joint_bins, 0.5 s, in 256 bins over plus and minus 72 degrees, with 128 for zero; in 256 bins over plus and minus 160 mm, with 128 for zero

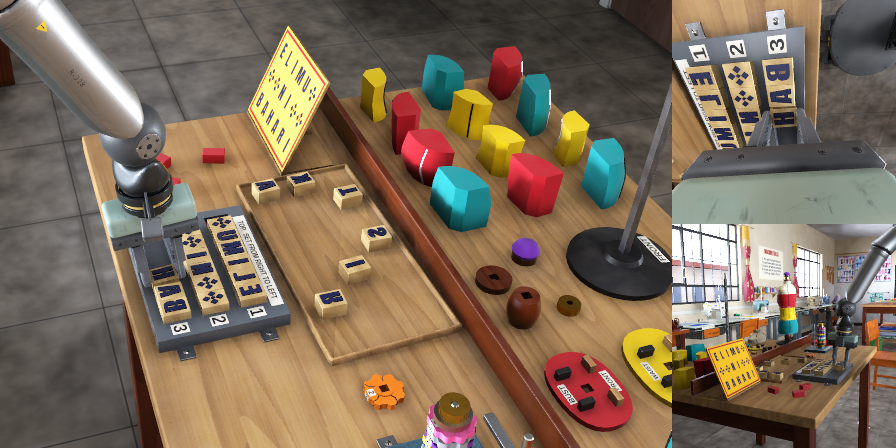R joints -27 21 -6 129 1 25 110, 415 141 823, 9 0 -100, -100 0 -9, 35. Torso joints 447. Base. Camera 277 -789 1643, 30 73 -62, 94 -34 5

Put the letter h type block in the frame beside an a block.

133 132 131 123 132 136 122 60 128 128 128 128
